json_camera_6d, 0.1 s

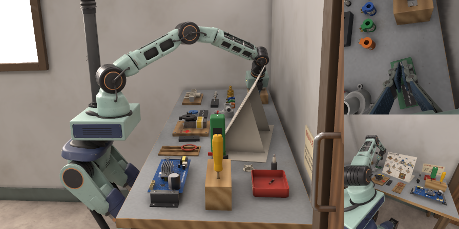R 391 -57 1969, 2 70 72, 100 -6 3, 4. Base. Camera 556, -5 -96 -28
{"arm": {"position": [0.391, -0.057, 1.969], "rotation": [-0.060, -0.715, 0.697, 0.998, -0.057, 0.028], "gripper": 0.004}, "base": [0.000, 0.000, 0.000]}

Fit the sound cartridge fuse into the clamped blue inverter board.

{"arm": {"position": [0.390, -0.085, 1.961], "rotation": [-0.061, -0.714, 0.697, 0.998, -0.056, 0.029], "gripper": 0.000}, "base": [0.000, 0.000, 0.000]}
